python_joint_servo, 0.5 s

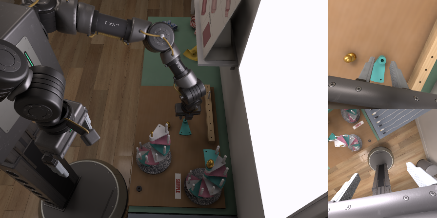R joints 155 14 -125 127 -40 41 -158, 369 -118 575, 0 0 -100, 0 -100 0, 110. L joints 73 23 -127 57 -57 3 -115, 538 373 67, -10 21 -97, 92 39 -1, 36. Torso joints 921. Base. Camera 651 -323 1140, -17 54 -82, 96 29 -1
right.servo_j([2.698, 0.246, -2.179, 2.217, -0.691, 0.721, -2.752])
right.gripper.move(0.110)
left.servo_j([1.277, 0.396, -2.220, 1.000, -0.993, 0.046, -2.008])
left.gripper.move(0.036)
torso.move(0.921)
base.move(0.000, 0.000, 0.000)

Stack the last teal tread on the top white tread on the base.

right.servo_j([2.699, 0.247, -2.179, 2.216, -0.691, 0.723, -2.754])
left.servo_j([1.256, 0.388, -2.196, 0.975, -1.005, 0.017, -2.056])
torso.move(0.920)
